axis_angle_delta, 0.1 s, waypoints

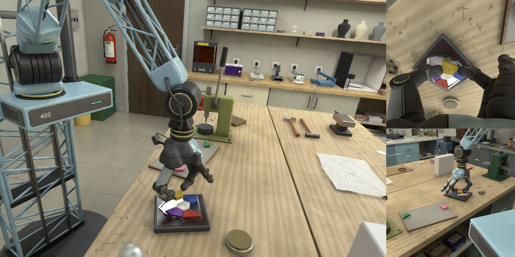R 673 19 52, 0 -1 -100, 14 99 -1, 31, tips 0 -29 158, 30 111 168, 0 26 160, -30 117 164. Camera 1003 -482 509, -47 79 -39, 84 53 7

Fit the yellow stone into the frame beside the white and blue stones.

position: 0.1 0.2 -0.8; gripper: 1.6; thumb: 0.0 0.1 -0.1; index: 0.0 0.1 -0.1; middle: 0.0 -0.2 -0.2; ring: 0.0 0.1 -0.1
